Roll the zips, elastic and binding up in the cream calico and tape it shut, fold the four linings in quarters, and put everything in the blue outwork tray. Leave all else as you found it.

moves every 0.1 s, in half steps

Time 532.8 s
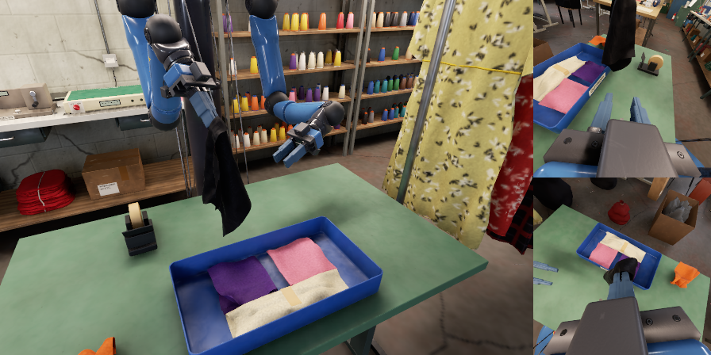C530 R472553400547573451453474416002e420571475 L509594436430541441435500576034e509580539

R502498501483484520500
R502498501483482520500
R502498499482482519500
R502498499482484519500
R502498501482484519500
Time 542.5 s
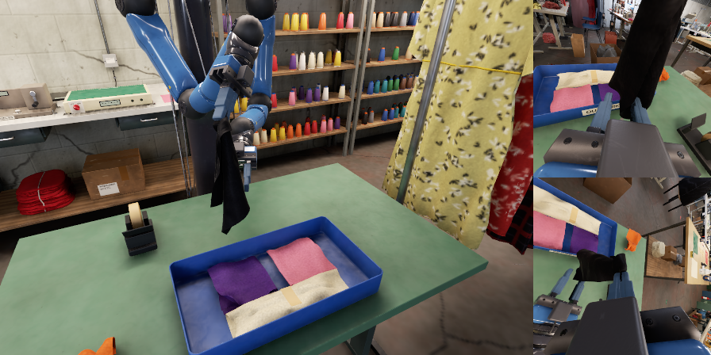C530 R475552403476569432450431448002e442564481 L481598407501533406400500499035e492582542

hold
hold
hold
hold
hold
hold
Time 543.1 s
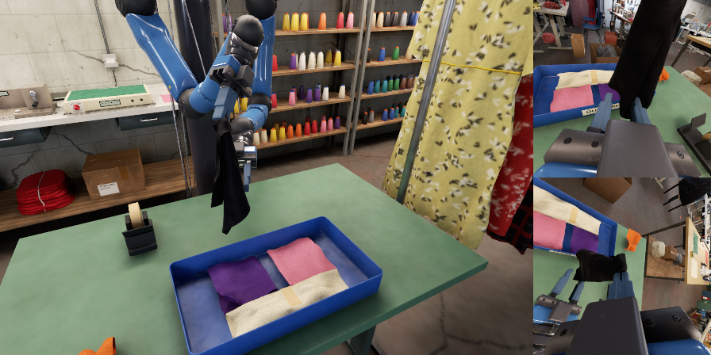C530 R475552403476569432450431448002e442564481 L481598407501533406400500499035e492582542

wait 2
L501500498500500500497
L499500496
L499500496
L499500496500500500495
hold
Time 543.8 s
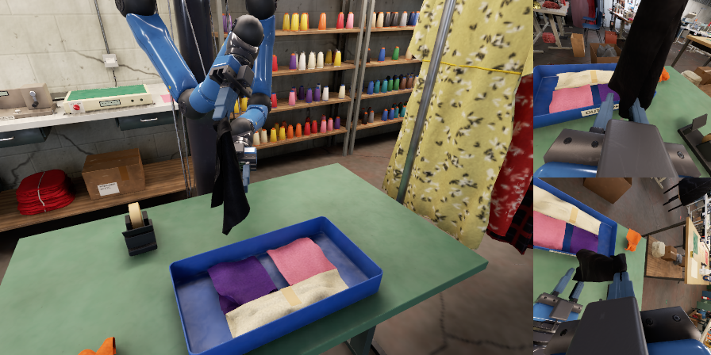C530 R475552403476569432450431448002e442564481 L481598406501533406400500499030e492582541

hold
L499498502500500500495
hold
L500500500500500500495
hold
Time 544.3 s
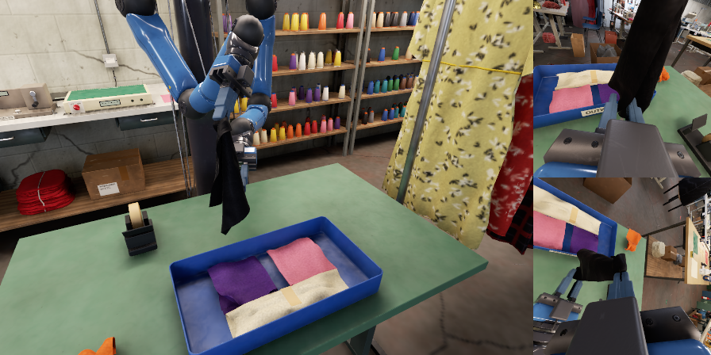C530 R475552403476569432450431448002e442564481 L481598406501533406400500499020e492582541

L500500500500500500495
hold
L500498500500500500495
hold
L500498500498500499497
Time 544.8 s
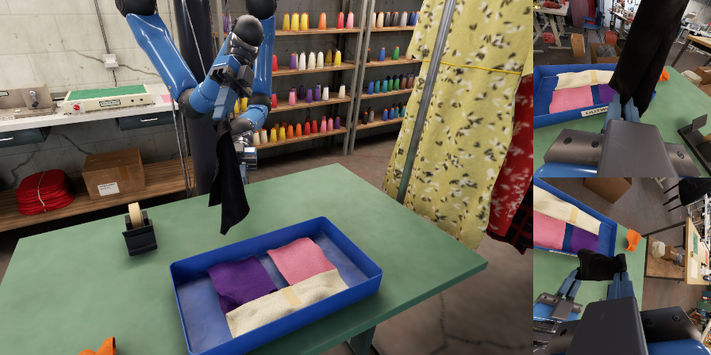C530 R475552403476569432450431448002e442564481 L481598406501533406400500499004e492582541

hold
L499500502500500500497
hold
hold
L500500500
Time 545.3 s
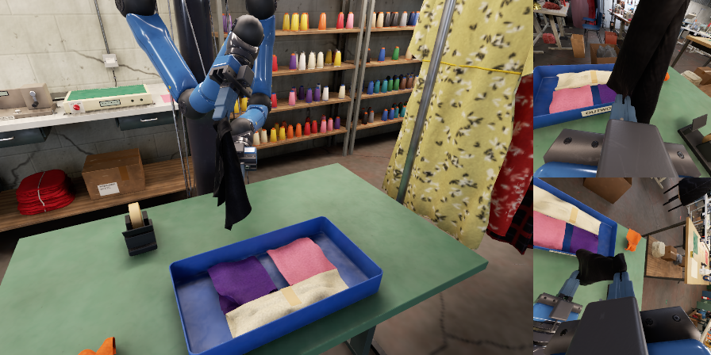C530 R475552403476569432450431448002e442564481 L481598406501532405400500499002e492582541

hold
L500500500500500500504
hold
hold
hold
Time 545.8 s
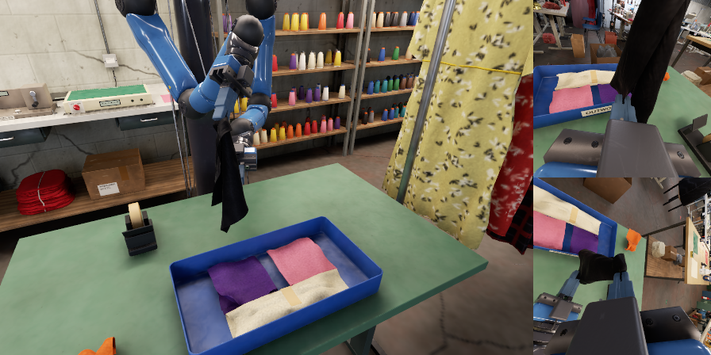C530 R475552403476569432450431448002e442564481 L481598406501533405400500499002e492582541

hold
hold
hold
hold
hold
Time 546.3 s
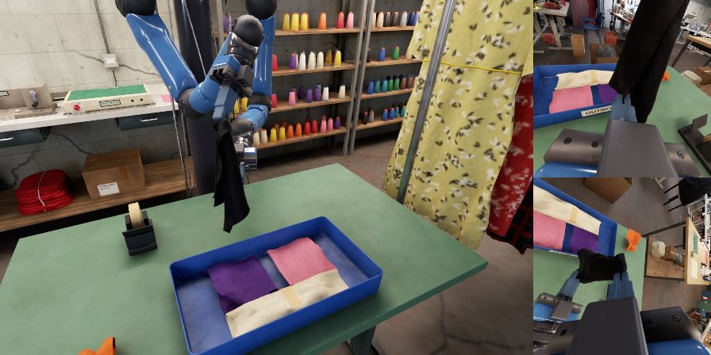C530 R475552403476569432450431448002e442564481 L481598406501532405400500499002e492582541

hold
hold
hold
hold
hold
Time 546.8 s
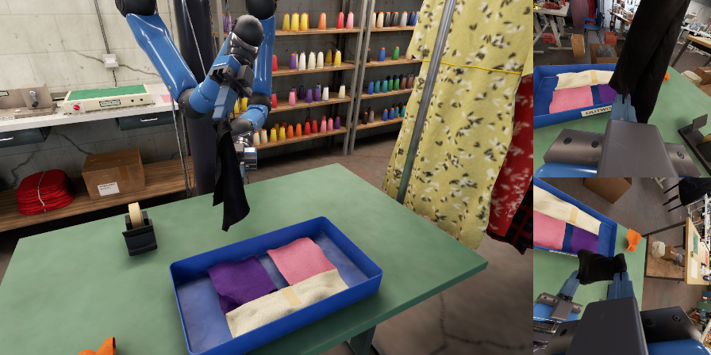C530 R475552403476569432450431448002e442564481 L481598406501532405400500499002e492582541

hold
hold
hold
hold
hold
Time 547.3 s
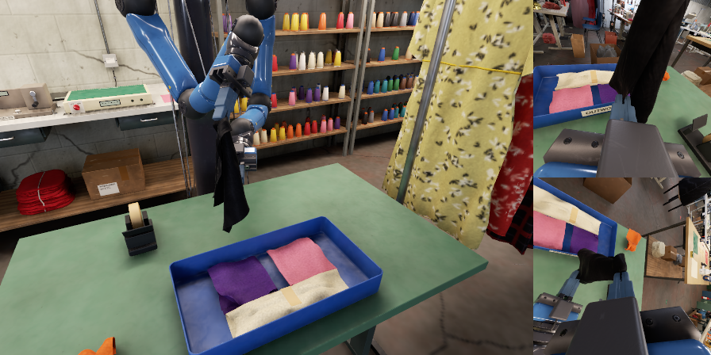C530 R475552403476569432450431448002e442564481 L481598406501532405400500499002e492582541

hold
hold
hold
hold
hold
R500500500502496501500 L507498504504502495500
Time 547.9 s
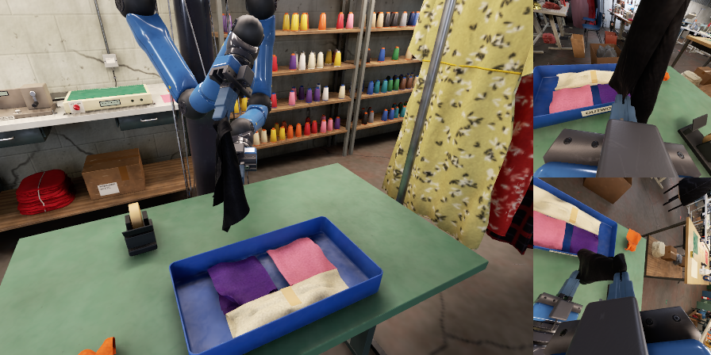C530 R475552403476569432450431448002e442564481 L481598406501532405400500499002e492582541

R500500500503492503500 L515498507507506490500
R499500502503488503500 L518498510510508488500
R499500502504486501500 L522498511510508486500
R500502500504486501500 L524496511511510485500
R498502499505486504500 L528496513513510483500
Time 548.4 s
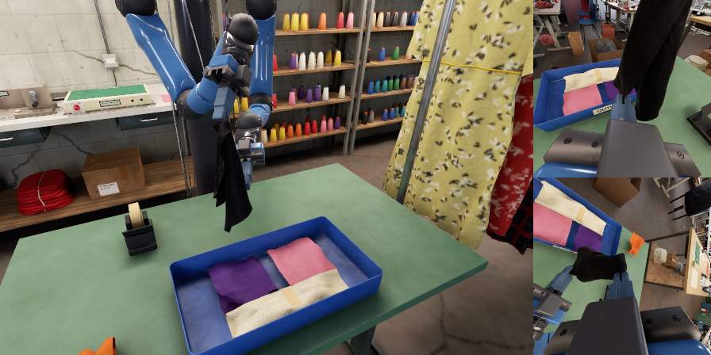C530 R475553403482571432457432440002e441565481 L486598409499541409401512507002e494582541

R498504499505484504500 L529496515513510483500
R496506499505482504500 L533494516514512481500
R496508499505480504500 L535492517515512479500
R494508498505480504500 L537488517515512479500
R494510498507480504500 L538486518517512480500
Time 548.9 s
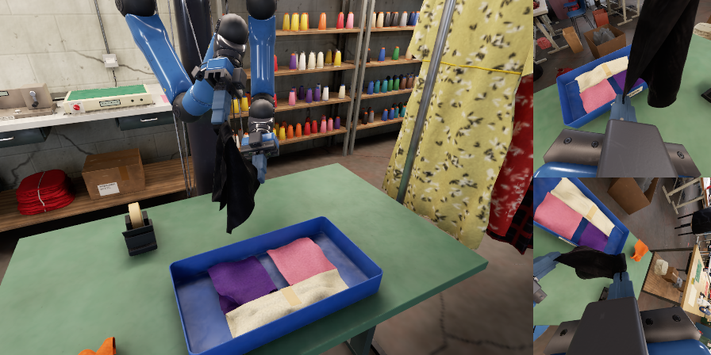C530 R474555403491574434471434430002e437567480 L496596413497553415406527520002e496582541

R495514496507480504500 L540482519517514478500
R495518496507478504500 L540480519517514478500
R494520498507478504500 L540478519517514478500
R494524498507478504500 L540476519517514478500
R496526499507478504500 L538474518517514478500
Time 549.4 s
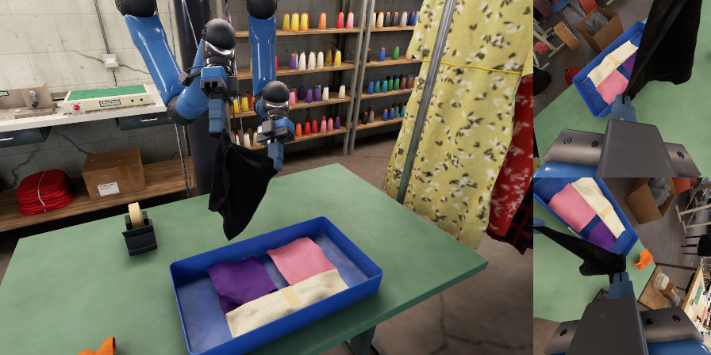C530 R472560402501579438489439422002e432569480 L507590418499566425417541538002e498581536

R498526499505478504500 L537472517518512476500
R500528500505480504500 L535470515518512476500
R501528502507480504500 L533470514517514478500
R503526503506480506500 L531470514517514478500
R506526502505480506500 L528472513517512478500
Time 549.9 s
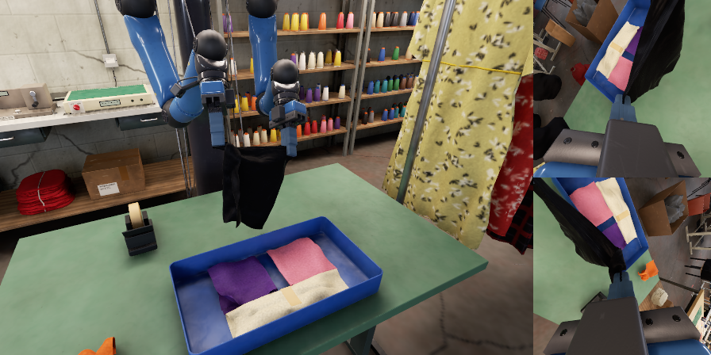C530 R473568403510583445508444418002e428572481 L516582422505577437434550556002e501577527

R506526502505480504500 L525474514517512480500
R505524504505482504500 L524476511516512482500
R505522504505484506500 L522476509514510481500
R508520502505484506500 L520478510514510481500
R508518502505486506500 L518480510514510481500
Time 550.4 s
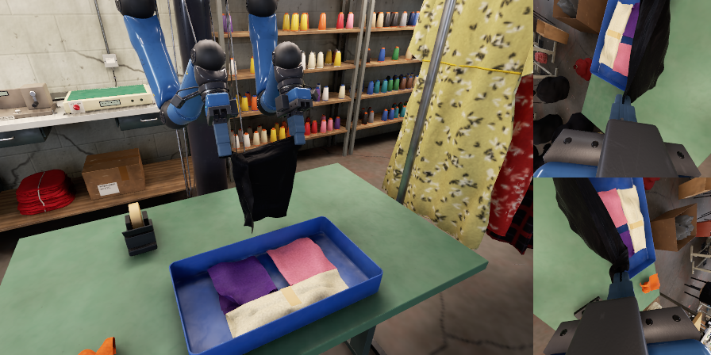C530 R476574404517586452525449418002e426573482 L521575425513584447450552570002e503574519

R505516504505486506500 L519484508512508483500
R505514504503488505500 L517486507510506486500
R504512501503490505500 L513486506508506488500
R502510501503492505500 L511488505508506488500
R498506499 L510492503
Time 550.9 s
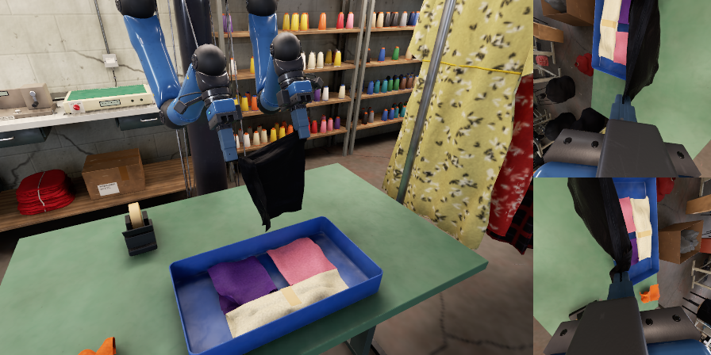C530 R479578405521588457536452420002e426572481 L524572427520587454463550578002e502571515

hold
hold
hold
hold
hold
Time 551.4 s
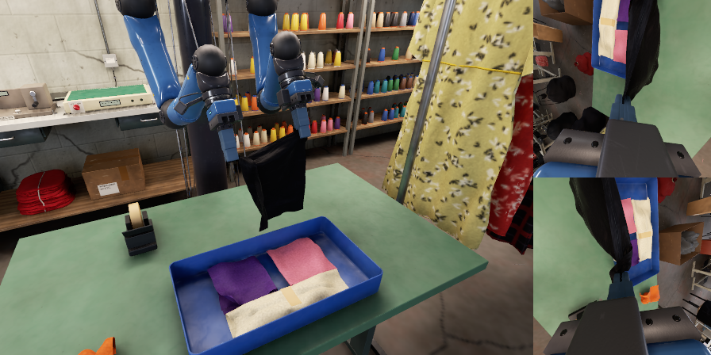C530 R480578406521588458537453420002e426572481 L524572426521587455464550579002e503571515

hold
hold
hold
hold
hold
hold
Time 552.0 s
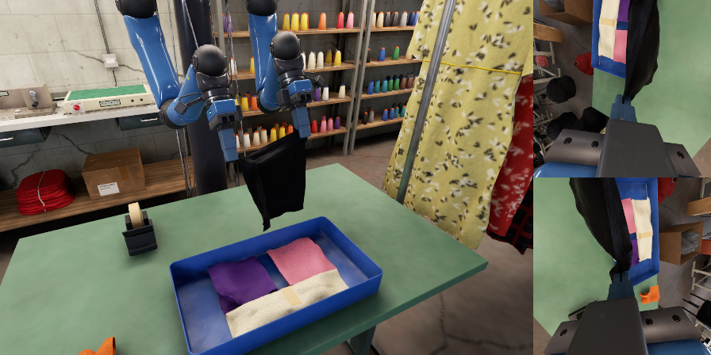C530 R480578406521588458537453420002e426572481 L524572426521587455464550579002e503571515

hold
hold
hold
R497502497 L502498501
R498502499 L498498499
R500502500 L497498497
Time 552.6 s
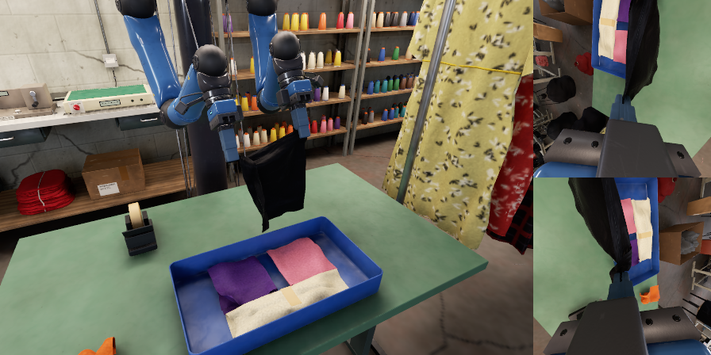C530 R480578406521588458537453420002e426572481 L524572426521587455464550579002e502571515

R502502501499500502500 L497498497
R502500501499500502500
hold
R498500499
hold
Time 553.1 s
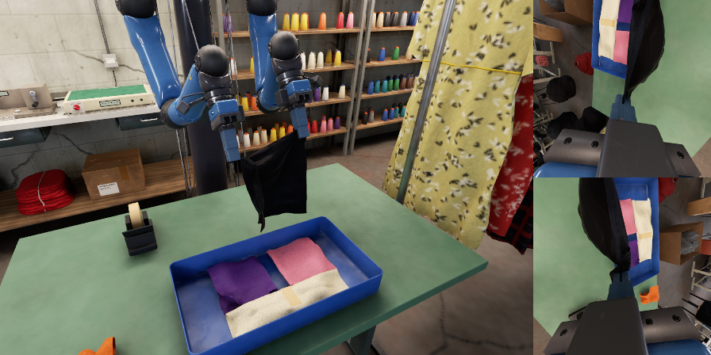C530 R481578406521588457537453420002e427572481 L523572426521587455464550579002e502571514

hold
hold
hold
hold
hold
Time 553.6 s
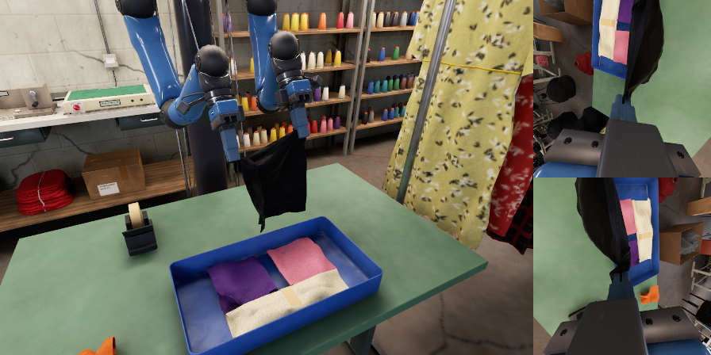C530 R481578406521588458537453420002e427572481 L523572426521587455464550579002e502571514

hold
hold
hold
hold
hold
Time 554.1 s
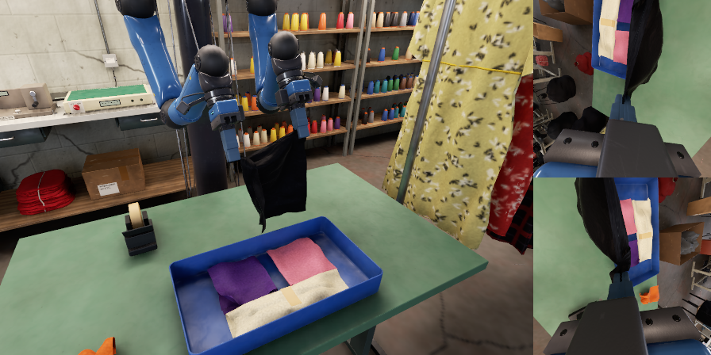C530 R481578406521588458537453420002e427572481 L523572426521587455464550579002e502571514

hold
hold
hold
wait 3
R498500499500504500500
R500498500504512493500
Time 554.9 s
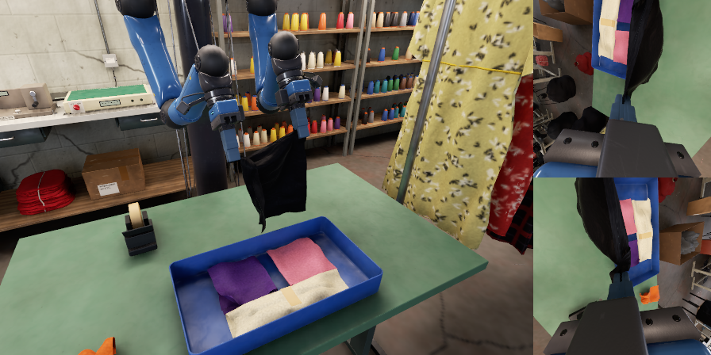C530 R481578406521588457536453420002e427572481 L523572426521587455464550579002e502571514

R501498502509522484500
R501496502511526478500
R501496502511526478500
R504496501513526479500
R504496501513526479500
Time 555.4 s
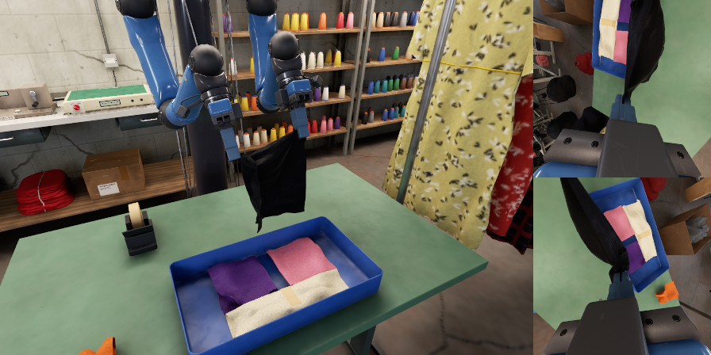C530 R481577407528588461509457410002e425572481 L523572426521587455463550579002e502571514

R504494501511526478500
R503496503511526478500
R502496501511526478500
R502496501513526479500
R501496502517524480500
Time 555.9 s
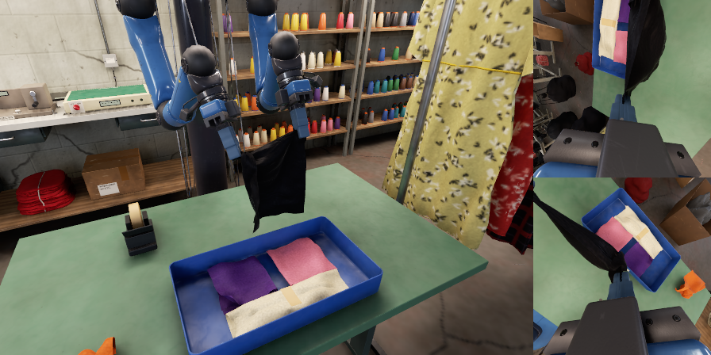C530 R482576407537585463478469408002e423573481 L523572426521587455463550578002e502571514

R501498502520524481500
R501498502522524484500
R499498502522522484500
R499496502522522484500
R500496500522522484500
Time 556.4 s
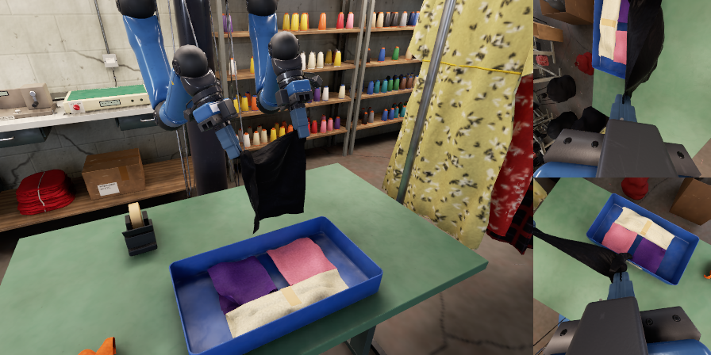C530 R482576407543585471455493411002e422573479 L523572426521587455463550578002e502571514

R500496500522522484500
R500496500522524484500
R500498500522524484500
R500498500520522483500
R500496500520522481500
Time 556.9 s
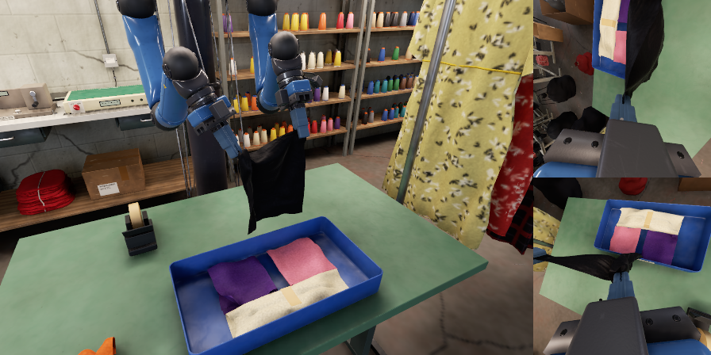C530 R483575407551583478437519425002e420572477 L523572426521587455463550578002e502571514

R500496500522522482500
R498498499522524484500
R500498500522524484500
R500496500522522484500
R498496499522522484500
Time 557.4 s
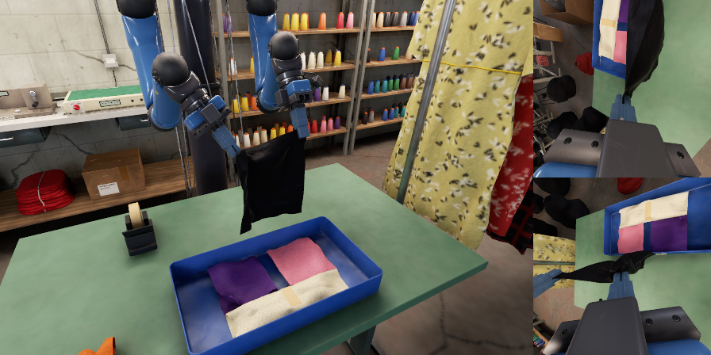C530 R482574407560578482428543446002e418573477 L523572426521587455463550578002e502571514

R498498499525522487500
R499500502528520490500
R499498502530518492500
R498498499531518493500
R498498499530518492500
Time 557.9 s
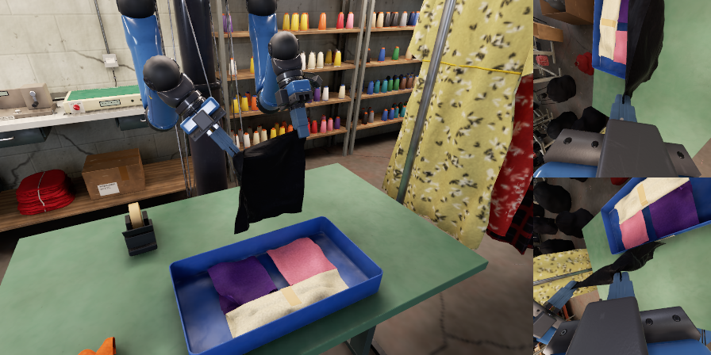C530 R482574407565576491425561475002e416572474 L523572426521587455463550578002e502571514

R499500502530518492500
R499498502530518492500
R498498499530518492500
R498498499530518492500
R498498499530520492500
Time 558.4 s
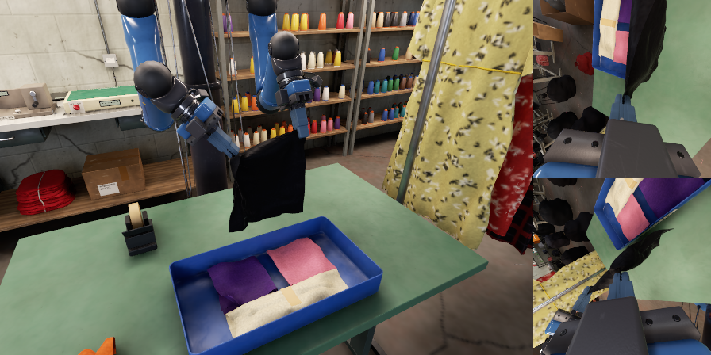C530 R482574407570572500428569507002e415571472 L523572426521587455463550578002e502571514

R500496500530520492500
R500496500530518492500
R498498499531518493500
R498498499531518493500
R498498499530520492500
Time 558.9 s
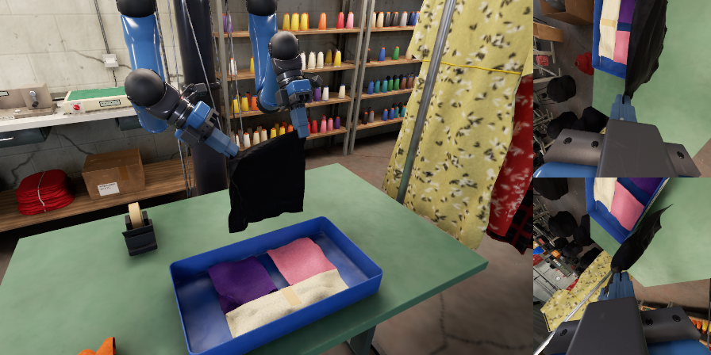C530 R482573407575566508437567540002e414570470 L523572426521587455463550578002e502571514

R498496499530520492500
R498498499529516494500
R498498499528512496500
R498498499530512499500
R498498499530512499500
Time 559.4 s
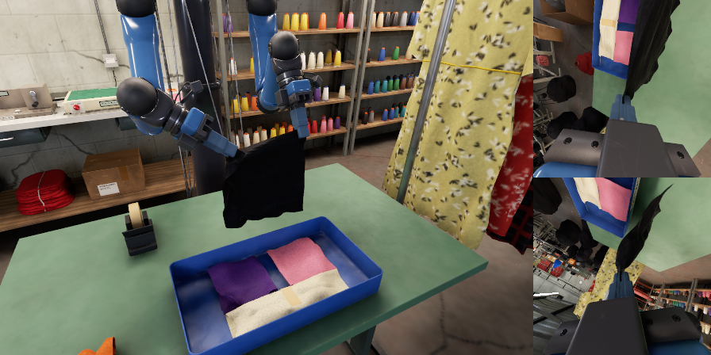C530 R481573406580559514448554566002e412569469 L523572426521587455463550578002e502571514

R496498499530512499500
R496500499529512500500
R496500499529512500500
R496498499530512499500
R496498499530512499500
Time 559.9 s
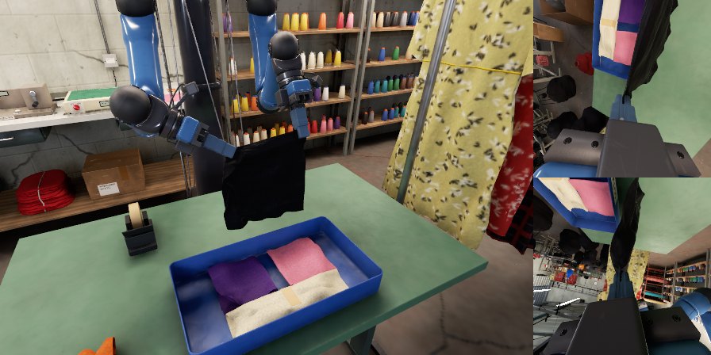C530 R480573406582553521457533584002e412568466 L523572426521587455463550578002e502571514

R498498499530512499500
R498498499530512499500
R496498499530512499500
R494498498530512499500
R496500499527512500500
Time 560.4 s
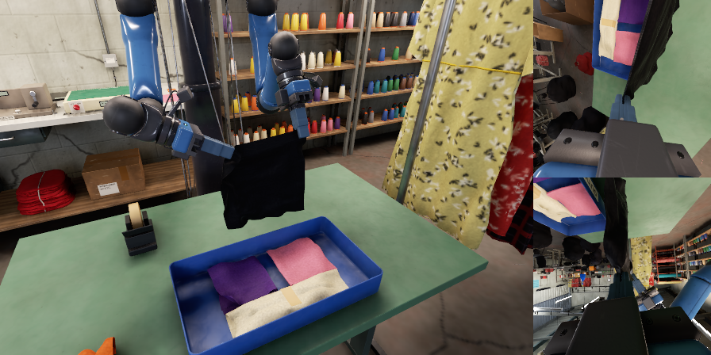C530 R479572405585546525468507595002e410567465 L523572426521587455463550578002e502571514

R498500499516506501500
hold
R500498500500500500500
hold
hold
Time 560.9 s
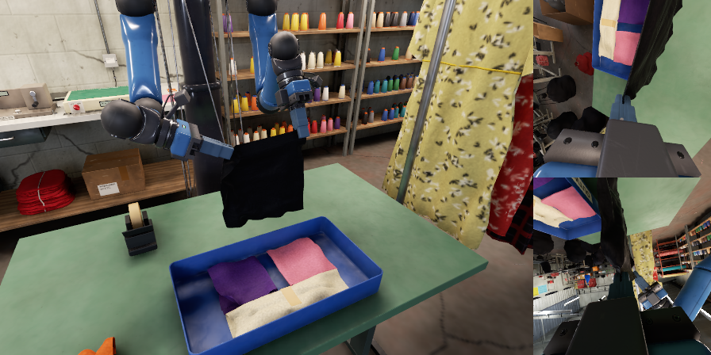C530 R479572405586544526471500596002e410567465 L523572426521587455463550578002e502571514

hold
hold
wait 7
R510504482 L508506481
R517510463498498499500 L517512463
R517516463498496499500 L517516463
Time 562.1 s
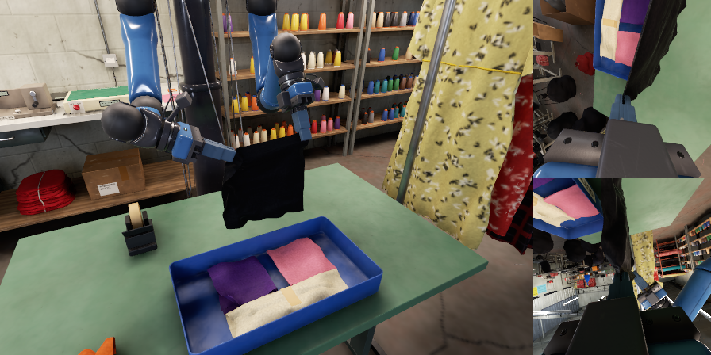C530 R481573402586544527470501595002e411564462 L525573422521587455463550578002e503569512

R513518472498496499500 L513518472
R505520489494496500500 L505518489
R499520502490496499500 L499520502
R495524509490496499500 L495524509
R495526509490494499500 L495526511
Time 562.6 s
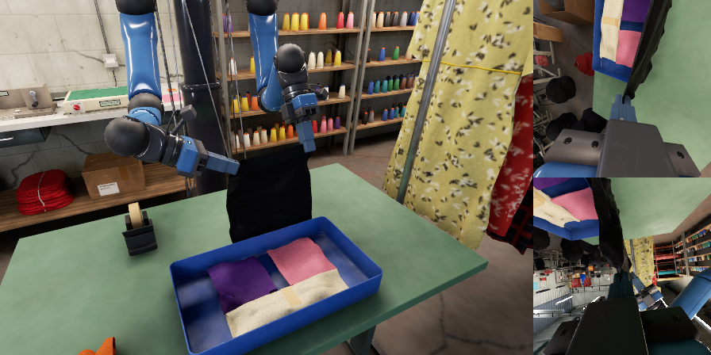C530 R483579399585545528466507594002e413562459 L526579419521587455463550578002e503570513

R495528509492494500500 L497528511
R495528511490494499500 L497528511
R493526517486490498500 L493526517
R489524524484488497500 L488524526
R484522533482488499500 L484520533
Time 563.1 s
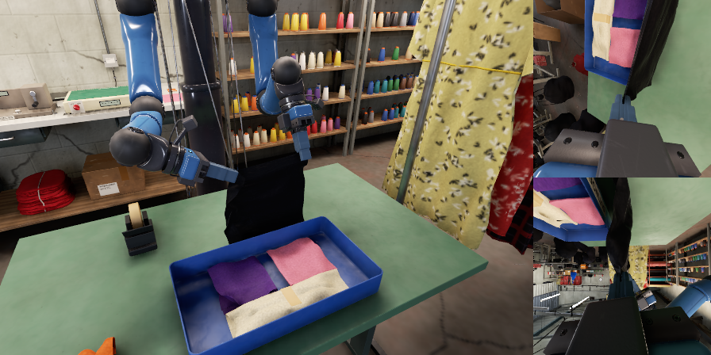C530 R481587403584546530458518589002e412565463 L524586423521587455463550578002e502574520

R480520540480488498500 L481520540
R481520542482486499500 L481522542
R481522540482486499500 L481524540
R483524535482486499500 L483524537
R486526531485488500500 L485526535
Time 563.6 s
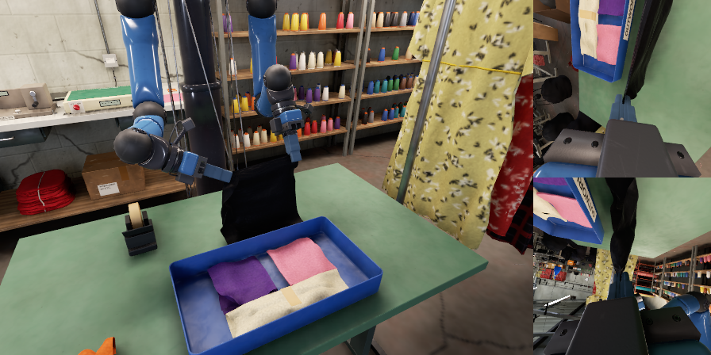C530 R476593413581551531448535578002e409572472 L519593434521587455463550578002e499579531

R486528531485488500500 L486526533
R487528529485488500500 L486526533499500498500
R485526529485488500500 L483526535
R487528529483488501500 L483528535
R487528528483488501500 L486530533
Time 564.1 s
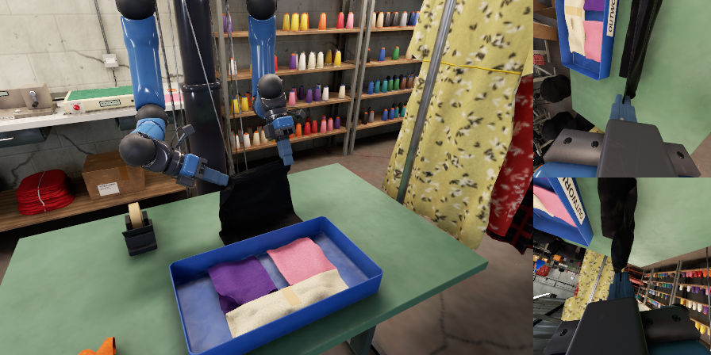C530 R472601422577555532440545566002e407576480 L515600443522586454464551578002e497583543

R487530529485488500500 L486530531498500499500
R485530529485488500500 L486530531
R484532531483486501500 L486532533498502499500
R484532531481486501500 L486534533
R484532531481486501500 L484534533498500499500
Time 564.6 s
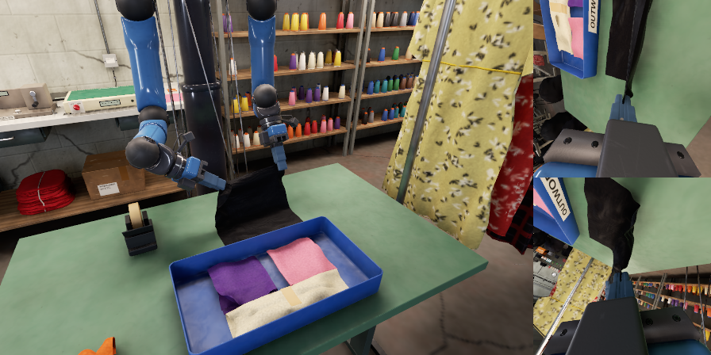C530 R468610430573560532433555550002e405580488 L511609452522585453464552578002e495584556

R486532531483484501500 L484534531
R486534531482484503500 L487536529498500499500
R485534529483486501500 L487536529496500499500
R485534529481486501500 L487534529
R487534529479482502500 L487534529496500499500
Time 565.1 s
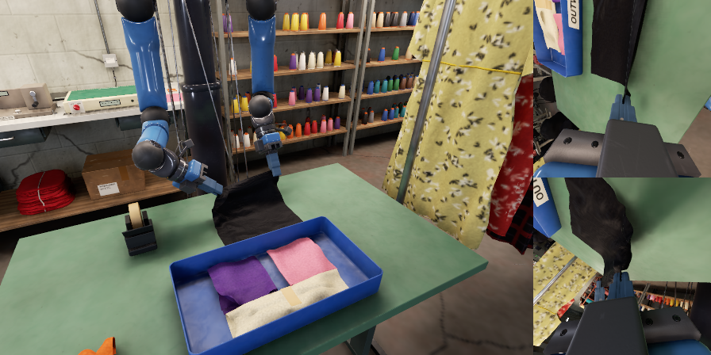C530 R464619438568566531427561530002e403582497 L507619460523584451465554576002e495584568

R487534529478478504500 L487536529
R487536528476478503500 L487536528497500497500
R488536526477478501500 L488534526497500497500
R489532524477478501500 L489532524496500499500
R489530522476478503500 L489530522494500498500
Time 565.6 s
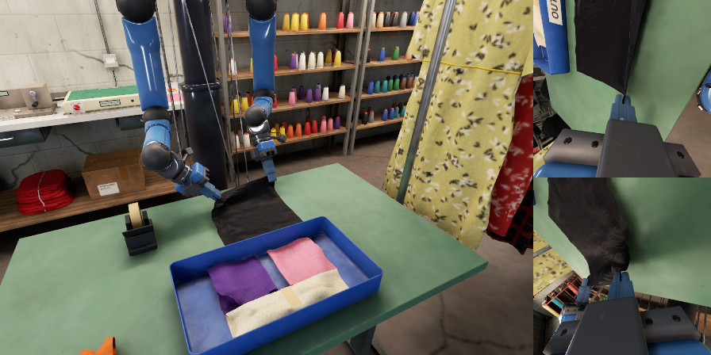C530 R461629446560574529422563500002e401584505 L504629468525582448465557574002e497583578

R492528519479480502500 L490528520
R492524519482482503500 L492526519496502499500
R493522515482484503500 L493522515496502499500
R495520511485484502500 L494518513496500499500
R496510507491490502500 L496510507
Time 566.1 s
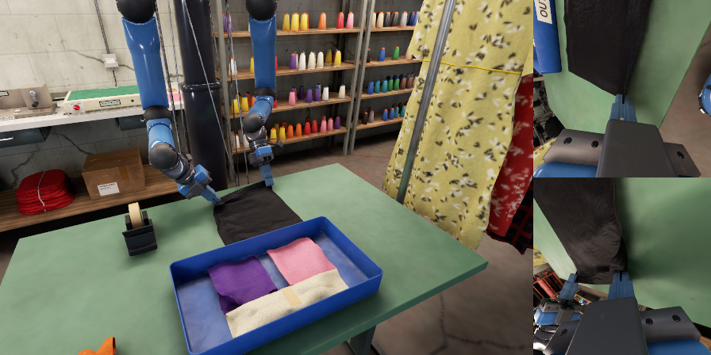C530 R459636450554581525423559476002e400584510 L502635472525579445467561572002e498582584

L499504502
R500500500
hold
R500500500500500500510
R500496500500500500507
R500492500500500500513 L500498500499500498500
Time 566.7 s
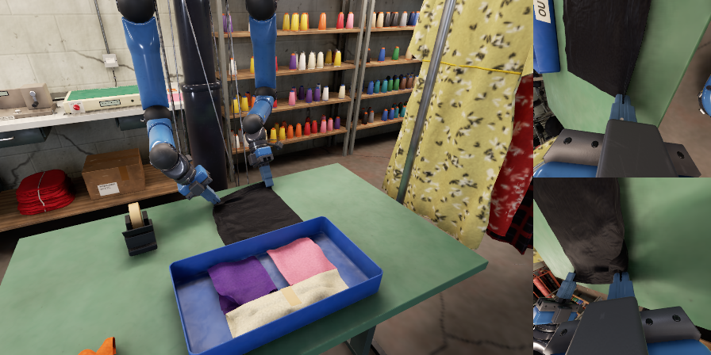C530 R459636450553581524423558474004e400584511 L502636473525579445467561572002e498582584

R500492500
R500492500499500502510 L499500502500500500500
hold
R499496502 L500500500
R500498500499500502500
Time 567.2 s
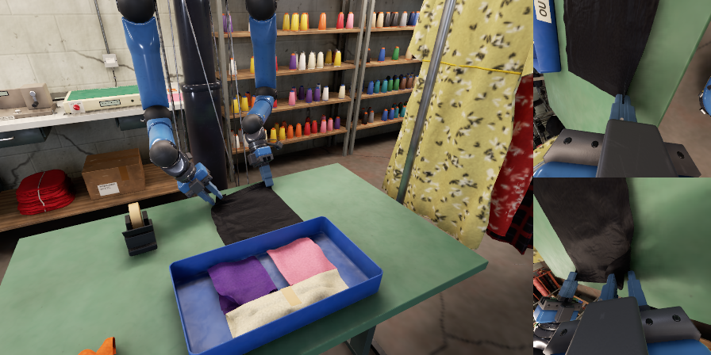C530 R459634450552582524422557474022e400584511 L502636473526579444467562572002e499582584

R498498499496500505500
R494496498495498509500
R489494497495498511500
R484490491493498510500
R482488490493498510500
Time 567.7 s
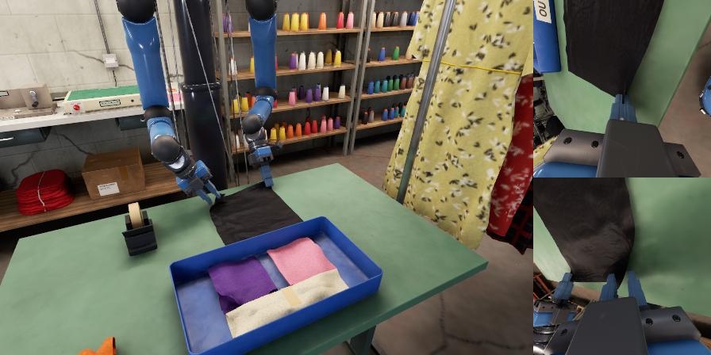C530 R456633449546587521419550470022e400584511 L502636473526579444467562572002e499582584

R481486492492496512500
R485486493492496512497
R493488496490498518500
R499490498489498524495
R504490501488496526500
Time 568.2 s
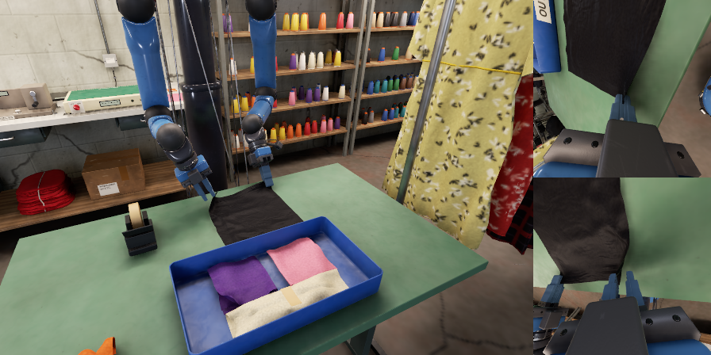C530 R453630448531594514413534464017e400584511 L501636473526579444467562572002e499582584

R510490503488496526500
R515490505488496526500
R519490506488496526495
R525490508488498526500
R526490510489498522500
